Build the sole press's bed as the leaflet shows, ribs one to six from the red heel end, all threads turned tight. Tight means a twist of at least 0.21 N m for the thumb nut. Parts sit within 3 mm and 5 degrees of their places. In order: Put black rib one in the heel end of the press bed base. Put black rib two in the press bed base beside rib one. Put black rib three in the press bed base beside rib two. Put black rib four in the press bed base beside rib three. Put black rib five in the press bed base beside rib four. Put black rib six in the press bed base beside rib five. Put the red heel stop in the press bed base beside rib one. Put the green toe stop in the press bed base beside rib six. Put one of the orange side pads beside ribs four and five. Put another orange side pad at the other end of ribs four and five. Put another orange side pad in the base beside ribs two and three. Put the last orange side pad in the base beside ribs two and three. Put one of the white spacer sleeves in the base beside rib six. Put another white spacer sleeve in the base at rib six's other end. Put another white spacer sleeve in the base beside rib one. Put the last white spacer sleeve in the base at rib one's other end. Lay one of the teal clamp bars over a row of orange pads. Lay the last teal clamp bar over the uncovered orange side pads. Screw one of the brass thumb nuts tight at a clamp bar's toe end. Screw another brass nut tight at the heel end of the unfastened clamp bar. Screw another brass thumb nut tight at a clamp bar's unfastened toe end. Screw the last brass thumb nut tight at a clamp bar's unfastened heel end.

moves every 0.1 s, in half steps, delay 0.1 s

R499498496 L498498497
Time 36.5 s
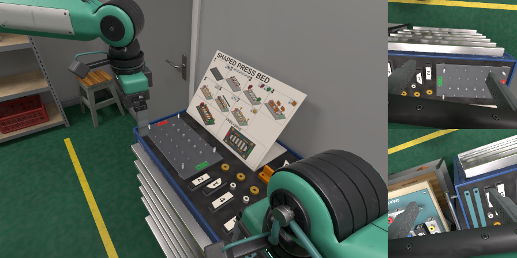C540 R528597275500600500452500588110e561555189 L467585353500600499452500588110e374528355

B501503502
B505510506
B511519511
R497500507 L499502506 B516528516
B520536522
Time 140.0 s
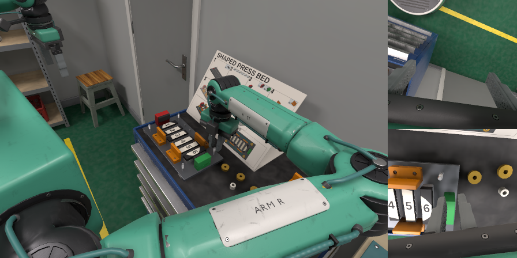C540 R524630376499600500571501430019e562566293 L391584414500600499428501569110e300548410

R596500449499576497500
R598498450499576497500
R599498455498578499500e508498438
R601498459500578500500e504498450
R604498466500576500500e502500461
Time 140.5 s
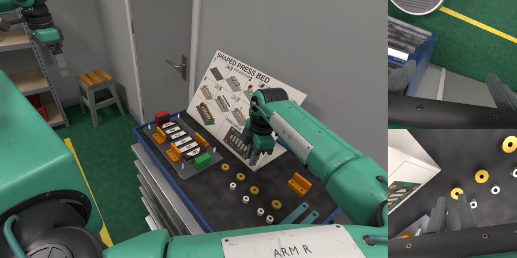C540 R552630363500600499504500400019e566567273 L391584414500600499428501569110e300548410

R605500471498576499500
R604500478499576497500
R603502482499574497500
R596508485498568499500
R584514486500558500503
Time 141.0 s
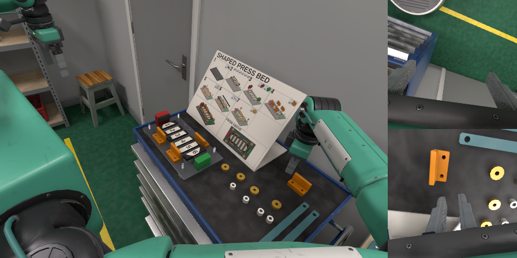C540 R581630357499600499436499423019e566568265 L392584414500600499428500569110e300548410

R554518490501538498500
R526518493499520497500
R507510497
R500502500
hold
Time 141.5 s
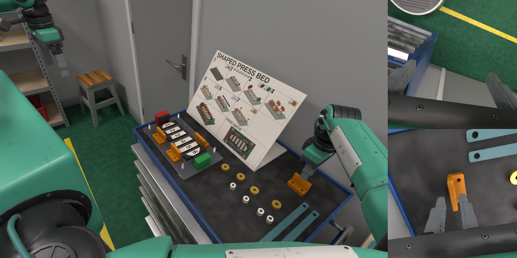C540 R592635355499600499419499442022e566570266 L392584414500600499428500569110e300548410

hold
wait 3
R497498498
R496498499
hold
hold
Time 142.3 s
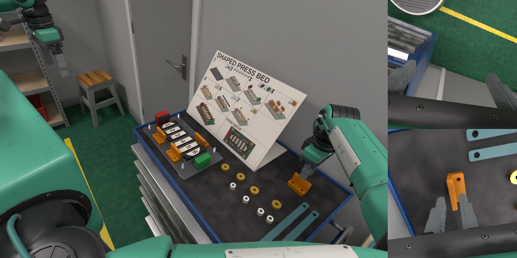C540 R591635355500600499419499442022e566570266 L392584414500600499428500569110e300548410

hold
R498510499
R498520499
R498530499
R498534499
R499526497
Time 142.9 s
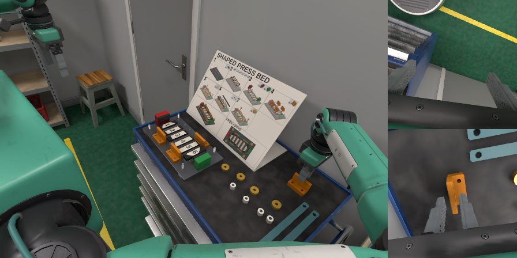C540 R591639356499600499419499441022e567572267 L392584414500600499428500569110e300548410

R498514496
hold
R498500499
R500498500503500499479
Re501496503
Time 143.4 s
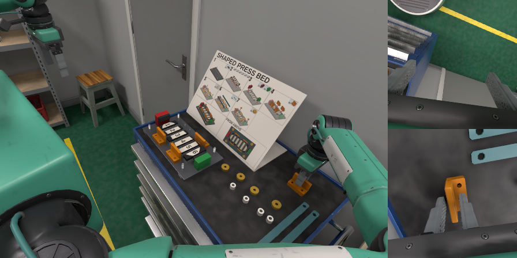C540 R591643356500600499419499441022e567574267 L392584414500600499428500569110e300548410

R499498497500500500500
hold
hold
hold
R497482498
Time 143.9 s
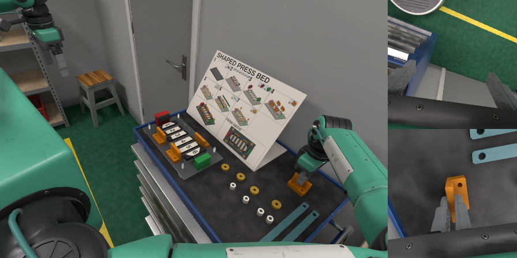C540 R591643356500600500419500441009e567573267 L392584414500600499428500569110e300548411

R496462499500498500500
R487434501500490500500
R475414505500482500500
R451414513500464500500
R426428521500444500500
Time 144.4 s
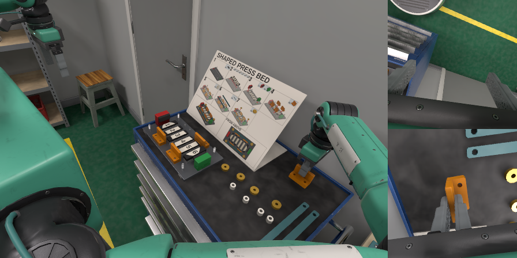C540 R589630356500600500423500436009e566568266 L392584414500600499428500569110e300548411

R407456527500428500500
R400480532499420502500e497486529
R396496537499416502500
R398498545502414501500
R404498551502414501500
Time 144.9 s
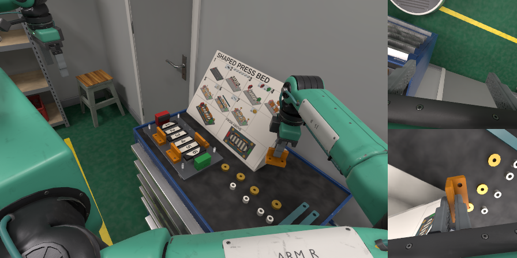C540 R561620366500600499490499400009e566563275 L392584414500600499428500569110e300548411

R408500556502414501500
R409500562502414501500
R413498567500414500500e480496585
R414496568500414500500
R413498570502414501500
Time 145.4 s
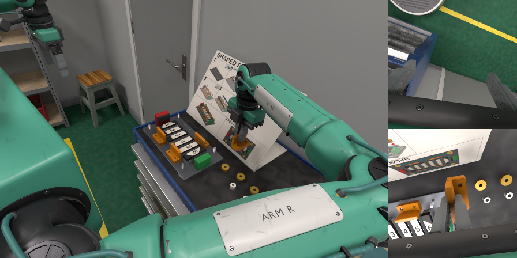C540 R538620381500600500561500421009e562563291 L392584414500600499428500569110e300548411

R416498569501414503500
R417498567501414503500
R417500567502414501500
R417502567502414501500
R417510567502416501500
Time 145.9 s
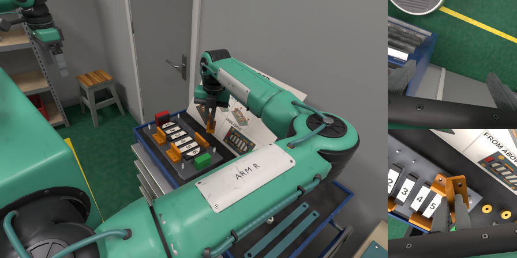C540 R512620403499600500600501500009e549565321 L391584414500600499428500569110e300548411

R422524563502420501500
R439546548502436501500
R457560532502454501500
R478552514502476501500
R493534503501492498500
